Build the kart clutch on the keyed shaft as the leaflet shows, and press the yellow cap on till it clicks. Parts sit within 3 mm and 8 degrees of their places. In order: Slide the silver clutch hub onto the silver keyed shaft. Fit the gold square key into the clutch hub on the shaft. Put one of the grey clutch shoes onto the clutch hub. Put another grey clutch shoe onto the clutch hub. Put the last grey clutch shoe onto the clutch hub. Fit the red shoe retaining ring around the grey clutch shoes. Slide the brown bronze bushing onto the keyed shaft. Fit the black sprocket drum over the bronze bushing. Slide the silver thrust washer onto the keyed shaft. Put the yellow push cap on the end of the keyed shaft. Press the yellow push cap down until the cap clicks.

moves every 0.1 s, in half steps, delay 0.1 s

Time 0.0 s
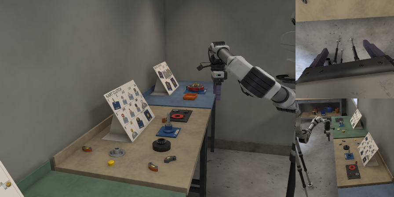C515 R582584544500600499516501599110e592548458

hold
B503500500
B512501500
B524501500
B536502500
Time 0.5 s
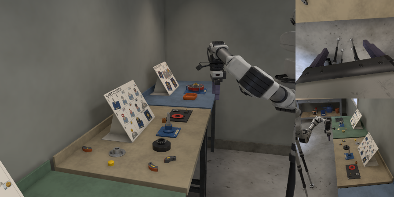C515 R580583544500600499516501599110e591548458

B546502500
B554502501
B560503501
B564503500
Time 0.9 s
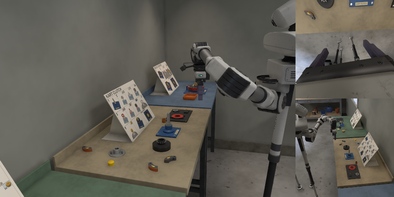C515 R558584546500600499515501599110e572548460

B564503500
B563503500
B559503500
B553503501
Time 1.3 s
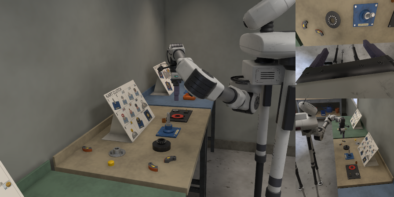C515 R530584549500600499515501599110e544548463

B544502501
B535501500
B524501500
B512501500
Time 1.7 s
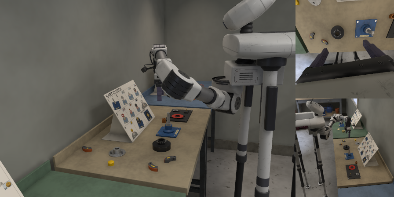C515 R511584552500600499515501599110e522548465

hold
hold
hold
hold
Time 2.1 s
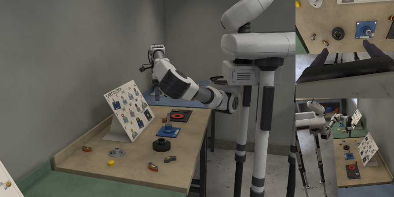C515 R511584551500600499515501599110e521548465

hold
hold
R498502499
R485512495500496500500
R470526488500490500500
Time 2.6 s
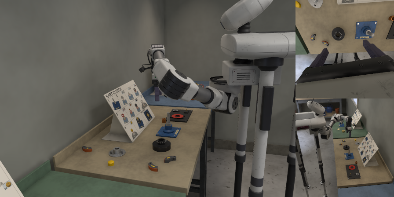C515 R510584551500600499515501599110e521548465

R446548478500482500500
R425566470500474500460
R414576467500472500460
R410578465502470501460
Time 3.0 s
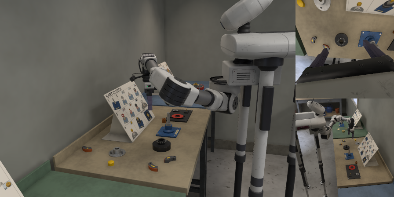C515 R497596546501600499500501600110e521554462

R409580462501470503460
R408580464499470502466
R410580465500470500500
R410580465501470503500
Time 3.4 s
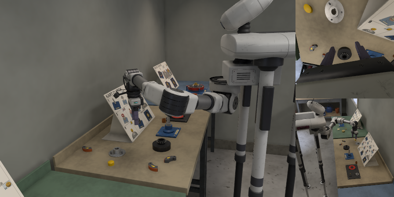C515 R477613538501600499477501597058e520563460

R414580467501472503500
R420578468499474502500
R434572475499480502500
R451560483500484500500
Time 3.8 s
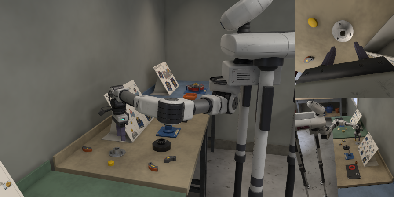C515 R460631531501600500458501591058e517572461

R470544488500490500500
R485530495
R496514500
hold
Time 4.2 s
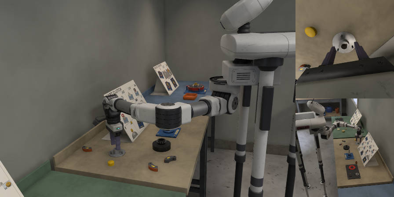C515 R454639529501600500453501588058e515577462

R500500500
hold
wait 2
R505512498
R508526497502500501500
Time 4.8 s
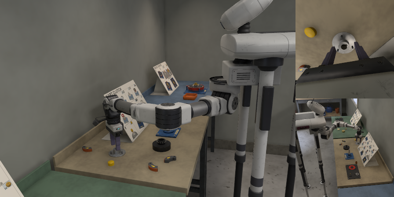C515 R454639529500600500453501588058e515577462

R505530498
R503526499
R501516498
hold
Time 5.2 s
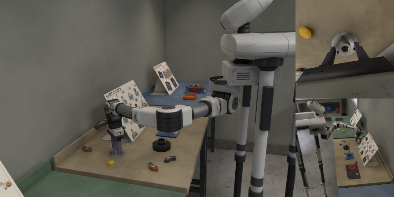C515 R455645528500600500453500588058e515580461

R500500500
R500500500500500500466
hold
hold
hold
